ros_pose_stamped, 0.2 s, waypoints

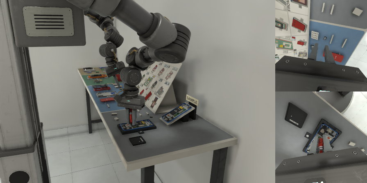R 313 29 40, 0 0 -100, -76 65 0, 15. L 338 348 133, 35 5 -94, -94 1 -35, 22. Base. Camera 106 -773 430, 27 92 -29, 96 -28 0
right_pose: {position: {x: 0.3134, y: 0.0294, z: 0.0399}, orientation: {x: -0.421, y: 0.907, z: -0.001, w: 0.002}}
right_gripper: {position: 0.0147}
left_pose: {position: {x: 0.3380, y: 0.3478, z: 0.1328}, orientation: {x: -0.695, y: 0.696, z: -0.105, w: 0.143}}
left_gripper: {position: 0.0221}
base: {forward: 0.0000, left: 0.0000, turn_left: 0.000}

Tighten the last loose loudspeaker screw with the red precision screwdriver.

right_pose: {position: {x: 0.3129, y: 0.0294, z: 0.0387}, orientation: {x: -0.304, y: 0.953, z: -0.002, w: 0.001}}
right_gripper: {position: 0.0004}
left_pose: {position: {x: 0.3381, y: 0.3480, z: 0.1327}, orientation: {x: -0.695, y: 0.696, z: -0.105, w: 0.143}}
